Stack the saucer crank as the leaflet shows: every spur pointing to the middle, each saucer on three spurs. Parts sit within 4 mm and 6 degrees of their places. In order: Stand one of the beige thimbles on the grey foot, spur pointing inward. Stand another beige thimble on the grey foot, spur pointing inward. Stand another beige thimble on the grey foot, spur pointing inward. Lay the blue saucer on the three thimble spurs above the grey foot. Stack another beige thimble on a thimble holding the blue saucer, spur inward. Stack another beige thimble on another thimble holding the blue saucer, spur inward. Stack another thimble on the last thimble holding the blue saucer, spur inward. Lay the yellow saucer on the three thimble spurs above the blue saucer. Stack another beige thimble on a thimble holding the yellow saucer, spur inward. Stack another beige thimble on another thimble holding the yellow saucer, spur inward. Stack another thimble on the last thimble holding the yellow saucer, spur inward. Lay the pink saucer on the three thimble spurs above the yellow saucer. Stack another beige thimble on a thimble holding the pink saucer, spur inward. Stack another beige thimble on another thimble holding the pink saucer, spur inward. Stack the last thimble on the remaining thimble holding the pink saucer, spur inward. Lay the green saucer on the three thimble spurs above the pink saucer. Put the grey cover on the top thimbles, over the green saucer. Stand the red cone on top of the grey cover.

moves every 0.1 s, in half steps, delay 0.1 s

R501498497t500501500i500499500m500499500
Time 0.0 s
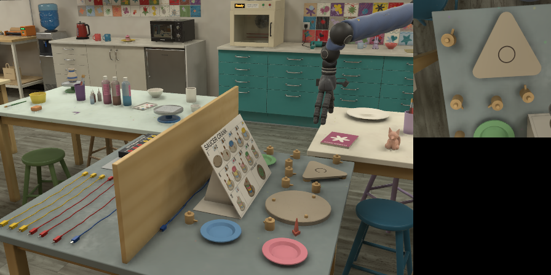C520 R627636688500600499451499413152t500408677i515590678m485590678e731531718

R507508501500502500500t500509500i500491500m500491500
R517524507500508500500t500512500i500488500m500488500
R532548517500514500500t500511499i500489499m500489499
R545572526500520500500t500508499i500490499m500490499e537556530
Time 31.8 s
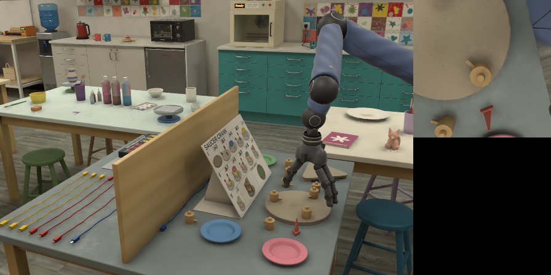C520 R584667572500600500571500429152t500408676i515590678m485590678e623538665

R501450497e501458502
R502454499e498460501
R501454497e498460501
R501456497e498460501
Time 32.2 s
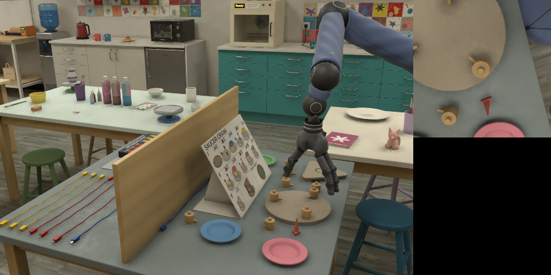C520 R584656572500600500571500429152t500408677i515590678m485590678e623528665

R501456497e498460501
R501450497e501458502
R501452497e501460502
R501458497e498464501
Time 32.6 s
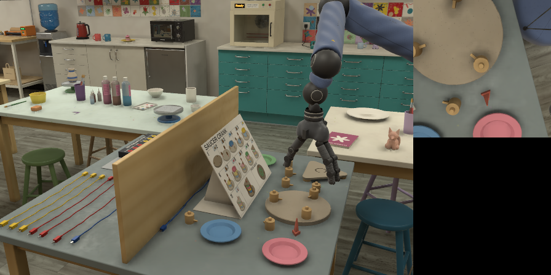C520 R584646572500600500571500429152t500408677i515590678m485590678e623519665

R501458497e498462501
R501458497e498462501
R501458497e498462501
R501456497e498460501
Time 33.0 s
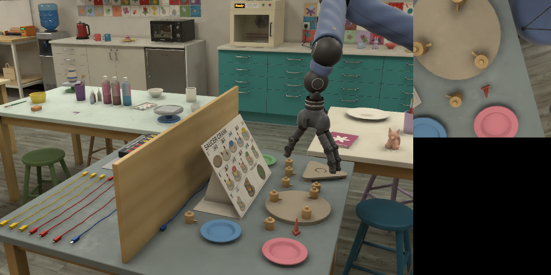C520 R584638572500600500571500429152t500408677i515590678m485590678e623510665

R501452497e501458502
R501452497e501460502
R501456497e499462503
R501458497e498462501
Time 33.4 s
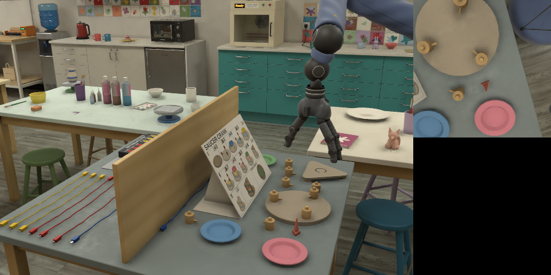C520 R584628572500600500571500429152t500408677i515590678m485590678e623500665

R501458497e498462501
R501454497e499460503
R501452497e499458503
R503456496e498460501
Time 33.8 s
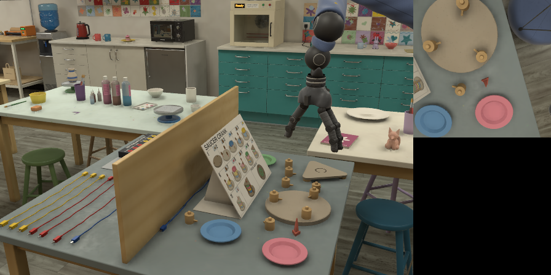C520 R584619572500600500571500429152t500408677i515590678m485590678e623491665

R503464496e496466500
R501474497e496476500
R501484497
R501492497
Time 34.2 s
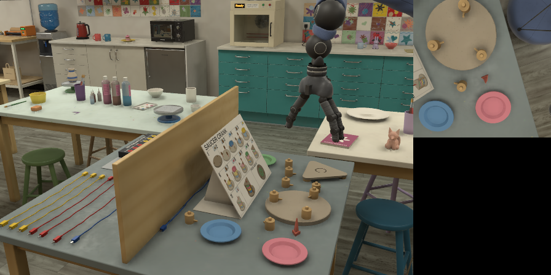C520 R584612572500600500571500429152t500408677i515590678m485590678e622485665

hold
hold
hold
B501501501
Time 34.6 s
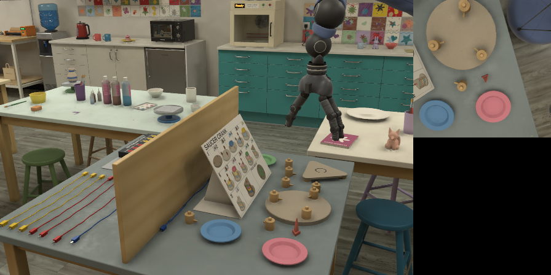C520 R584612572500600500571500429152t500408677i515590678m485590678e623485665

B505510510
B512523523
B518533533
B520536537
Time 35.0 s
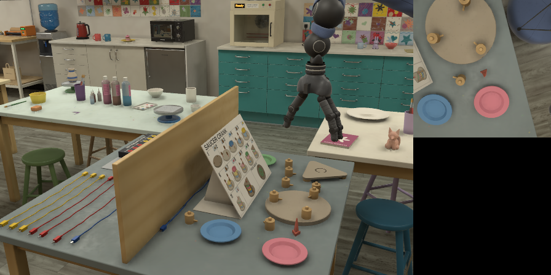C520 R578611563499600499574500433152t500408677i515590678m485590678e607485653

R497500495502500499500 B517531532
B510519519
hold
hold
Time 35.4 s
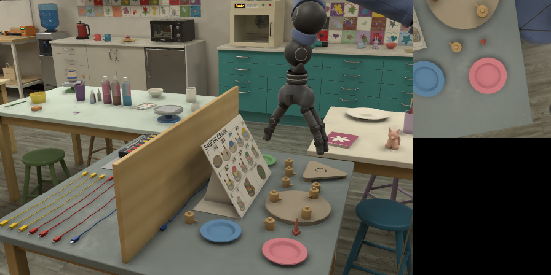C520 R563613544501600501579500438152t500408677i515590678m485590678e592484641

hold
hold
hold
hold
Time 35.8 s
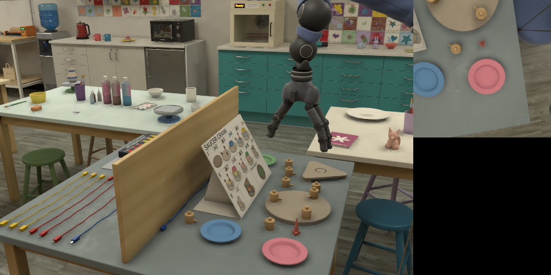C520 R566612546500600500579500438152t500408677i515590678m485590678e592485641

hold
hold
hold
R499500498
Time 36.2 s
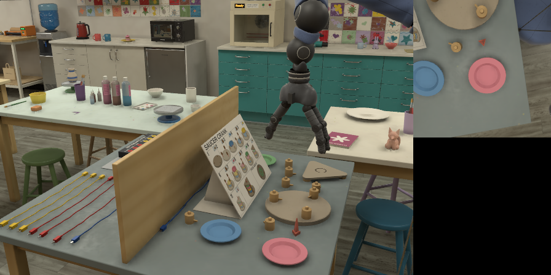C520 R565612545500600500579500438152t500408677i515590678m485590678e592484641

R487514499500498500500
R472532500500496500500
R453554505500492500500
R435572510500488500500
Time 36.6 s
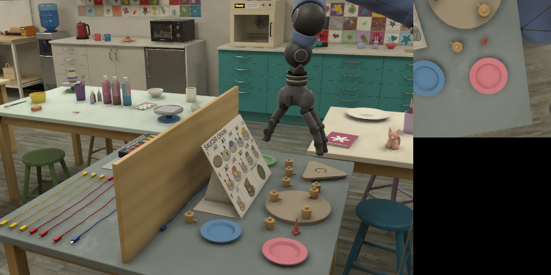C520 R561617546500600500580500440152t500408677i515590678m485590678e590490641

R425586512500488500500e470558484
R421592511501488502500e469560480
R420592510501486502500e470562477
R419592512501486502500e471564475
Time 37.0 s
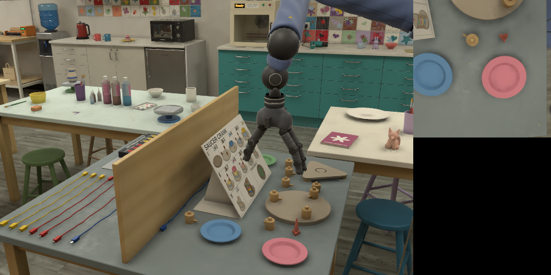C520 R545636549501600500585499448152t500408677i515590678m485590678e583502636

R419592512499486503500
R420592514500486504500
R420594514500486504500
R419594512501488504500e474572461
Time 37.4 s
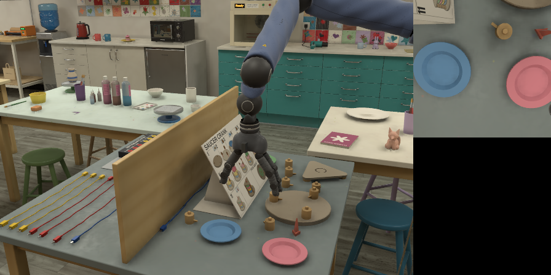C520 R527656552501600500590499457152t500408677i515590678m485590678e577517630

R425590510501488502500e477566457
R435584508501490502500e481566462
R455566507500492504500e487554471
R475544503e492542486
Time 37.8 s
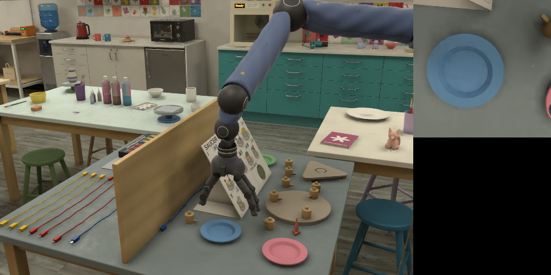C520 R512676555502600500594498465152t500408677i515590678m485590678e573530622

R490520502e496522491
R500506500501500502500e498510494
hold
hold
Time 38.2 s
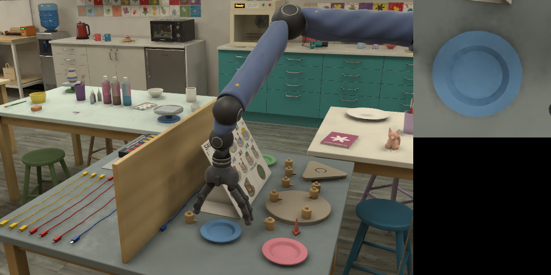C520 R510680556500600500594500466152t500408677i515590678m485590678e573531621

hold
hold
R496522501t500505500i500495500m500495500
R490548502e495558498
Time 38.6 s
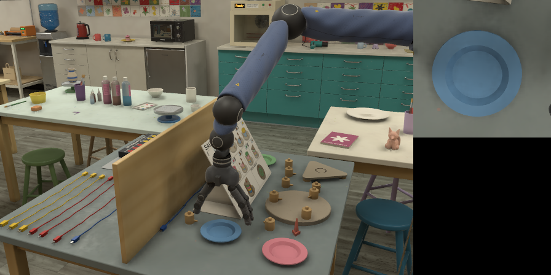C520 R510680556500600500594500466152t500408677i515590678m485590678e573533621

R492556501t500505500i500496500m500495500
R496548501t500504500i500496500m500495500e498566501
R499536498t500504500i500496500m500495500e502548499
R501526497t500503500i500496500m500496500
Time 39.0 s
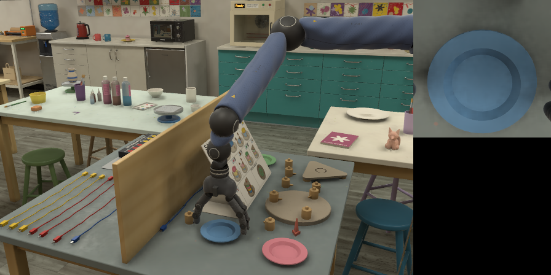C520 R508692557501600500594500466145t500415677i515583679m485582678e572545621

R501512497t500503500i500496500m500496500
R499504498t500503500m500496500
Rt500503500i500497500m500496500
Rt500503500i500497500m500501500
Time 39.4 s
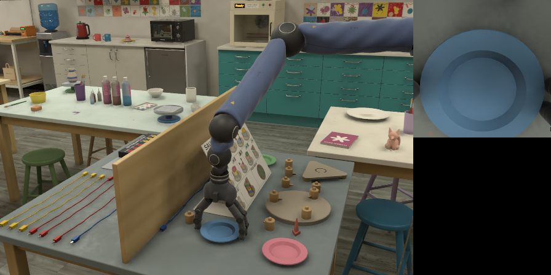C520 R508695557500600500594500466137t500419677i515578679m485577678e572547620

Rt500498500i500497500
Rt500502501i500499500m500497501
Rt500507502i500497501m500493501
Rt500512502i500494501m500491501
Ri500493502
Rt500511501i500492501m500491501
hold
Rt500510502
R502494499
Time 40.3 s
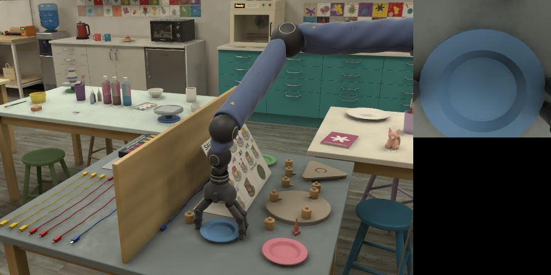C520 R508695557500600500594500466133t500421677i515576678m485576678e572547620

R504478499
R507460497
R524446491500498500500
R545442484500496500500
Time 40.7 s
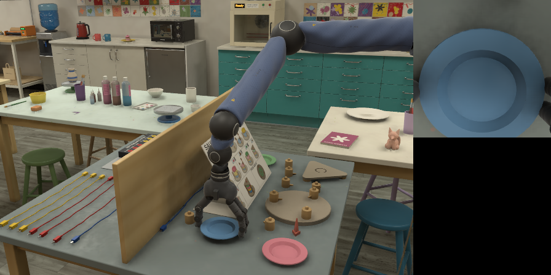C520 R509690556500600500594500466133t500420677i515576678m485575678e573542623

R573442474500494500500
R594446466500492500500e508454521
R608456464499490498500
R614462467499488498500
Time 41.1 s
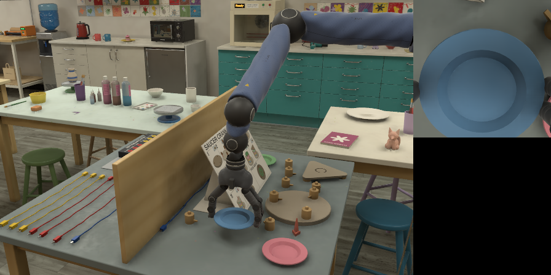C520 R526679551499600500596501471133t500420677i515576678m485575678e575532628

R617468476501488497500
R619474492501488497500e510478526
R616484513501486497500e513478534
R609490533499486498500
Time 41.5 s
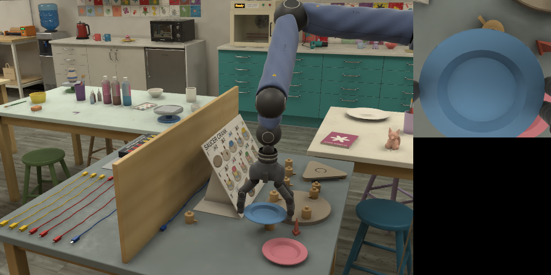C520 R550673547499600500598502480133t500420677i515576678m485575678e577526634

R597496557499486496500
R586498578500486496500
R571498595501486497500e542486585
R556498605501488497500e550482594
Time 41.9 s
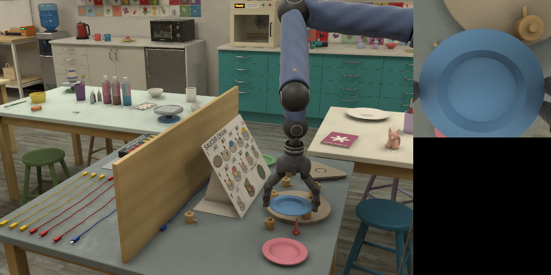C520 R570672561499600500600501490133t500420677i515576678m485575678e584523651

R543498612501490497500e557484598
R535502611499490498500e565494601
R529510598500490500500e570530608
R523516581502492499500e563548596
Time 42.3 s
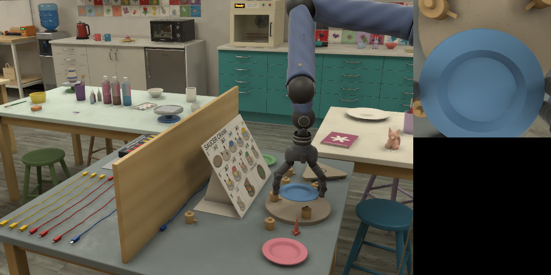C520 R579673585500600500600500499133t500420677i515576678m485575678e598523673

R514524553e535538553
R506524526502498499500e516522524
R502516506e506514510
Re505508507
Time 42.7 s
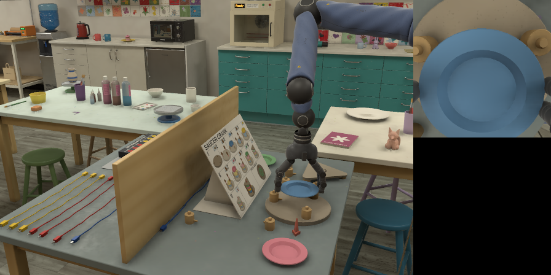C520 R582678595500600500600500502133t500420677i515576678m485575678e603529680

hold
hold
R500514500
R498530501
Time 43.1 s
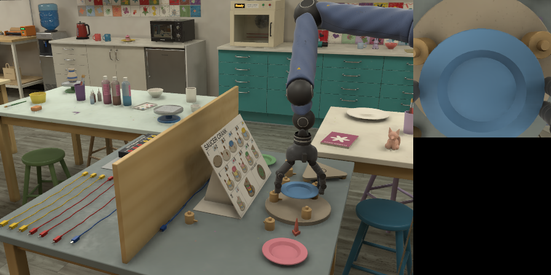C520 R582679595500600500600500502133t500420677i515576678m485575678e603530680

R497536499
R499530498e507544512
R501524497e510546515
R501520497
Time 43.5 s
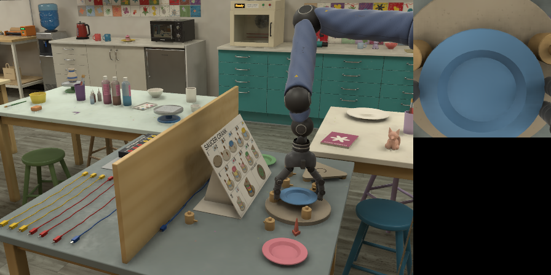C520 R581686596500600500600500502133t500420677i515576678m485575678e603539681

R501516497
R501514497
Re509520512
hold
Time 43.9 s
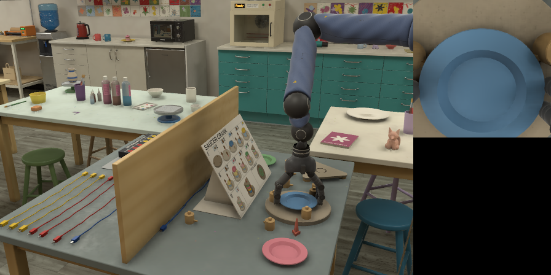C520 R581690596500600500600500502133t500420677i515576678m485576678e603543682

hold
hold
hold
hold
R500498496
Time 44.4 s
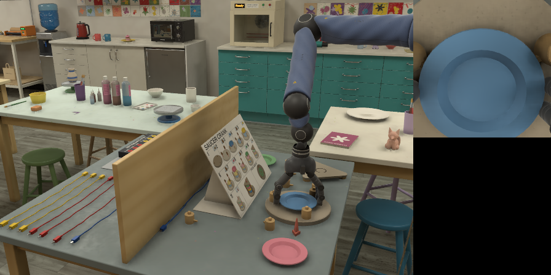C520 R581690596500600500600500502133t500420677i515576678m485575678e604543682

R500500496
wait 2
R501498497t500508501i500494501m500493501
Rt500503501i500498501m500498501
R501496497t500499500i500501500m500501500
R501494497t500498500i500502500m500502500
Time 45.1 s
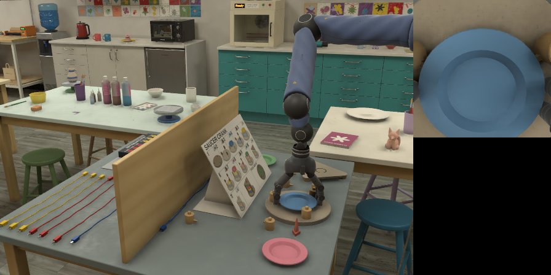C520 R581690596500600500600500502134t500420677i515577678m485576678e603543682

Rt500497500i500503500m500503500
R501492497t500496500i500504500m500504500
R501482497t500493500i500509500m500510500
R502466499m500508500
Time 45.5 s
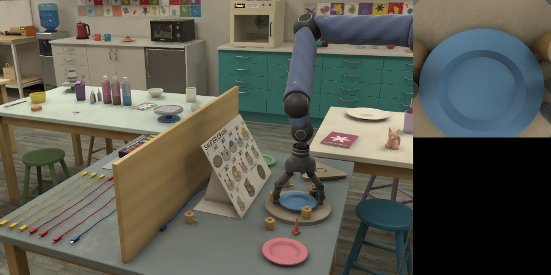C520 R581689595500600500600500502143t500415676i515581678m485581678e604542682

R502444499
R501428497e513448512
R501436497e508450505
R499454498
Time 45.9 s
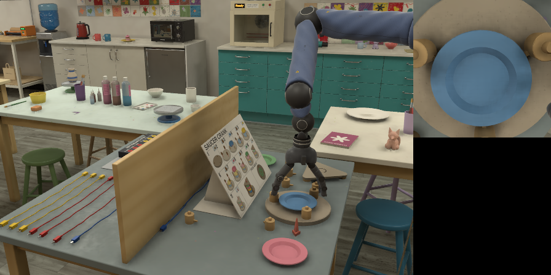C520 R582677595499600500600501502152t500410676i515588678m485588678e605533683

R499474498
hold
hold
hold
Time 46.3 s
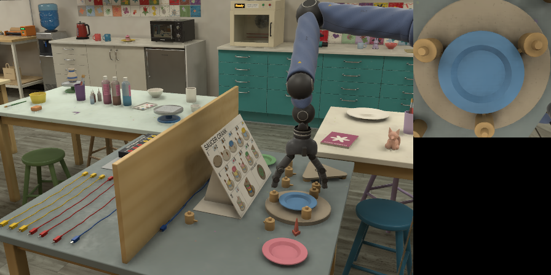C520 R582673596500600500600500502152t500410676i515588678m485588678e606530683

R493498488500498500500t500505500i500496500m500495500
R481496473500496500500t500513500i500488500m500488500
R459496449500492500500t500512500i500489500m500488500
R439498425500488500500t500509500i500489500m500489500e447504435
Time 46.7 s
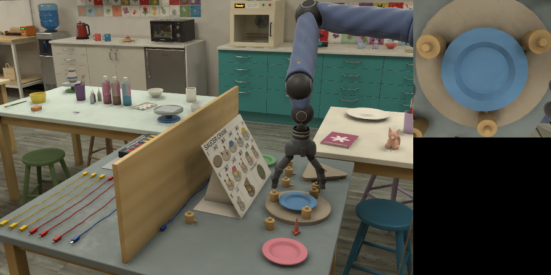C520 R578673592500600500600500504137t500420677i515579679m485579678e601531678

R421498408500486500500t500506500i500489500m500489500e436504413
R415498402500486500500t500505500i500489500m500488500e435504405
R420502404501486502500t500506500i500489500m500489500
R431506417501486502500t500507500i500489500m500488500
